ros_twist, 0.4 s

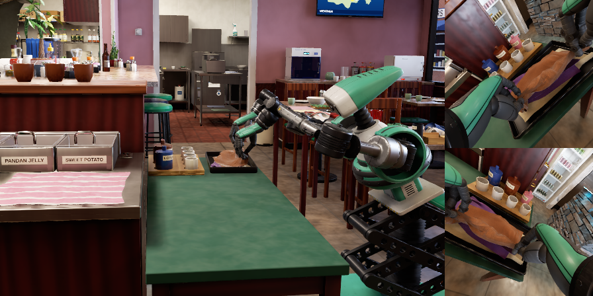R 605 -216 68, 5 12 -99, 100 -7 4, 0, tips 11 54 121, 20 43 123, 3 64 125, -12 49 121, -27 50 109. L 624 -41 55, 5 -7 -100, -96 26 -6, 0, tips 20 -49 118, 20 -63 124, 5 -40 121, -13 -47 121, -28 -49 109. Base. Camera 963 1824 432, -13 -97 -18, -99 13 2

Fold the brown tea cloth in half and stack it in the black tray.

right_twist: {linear: {x: 0.013, y: 0.001, z: -0.016}, angular: {x: 0.00, y: 0.00, z: 0.00}}
right_gripper: {position: 0.000}
right_thumb: {thumb_x: 0.000, thumb_y: 0.000, thumb_z: 0.000}
right_index: {index_x: 0.000, index_y: 0.000, index_z: 0.000}
right_middle: {middle_x: 0.000, middle_y: 0.000, middle_z: 0.000}
right_ring: {ring_x: 0.000, ring_y: 0.000, ring_z: 0.000}
right_little: {little_x: 0.000, little_y: 0.000, little_z: 0.000}
left_twist: {linear: {x: 0.026, y: 0.001, z: -0.009}, angular: {x: 0.00, y: 0.00, z: 0.07}}
left_gripper: {position: 0.000}
left_thumb: {thumb_x: 0.000, thumb_y: 0.000, thumb_z: 0.000}
left_index: {index_x: 0.000, index_y: 0.000, index_z: 0.000}
left_middle: {middle_x: 0.000, middle_y: 0.000, middle_z: 0.000}
left_ring: {ring_x: 0.000, ring_y: 0.000, ring_z: 0.000}
left_little: {little_x: 0.000, little_y: 0.000, little_z: 0.000}
cmd_vel: {linear: {x: 0.000, y: 0.000}, angular: {z: 0.000}}
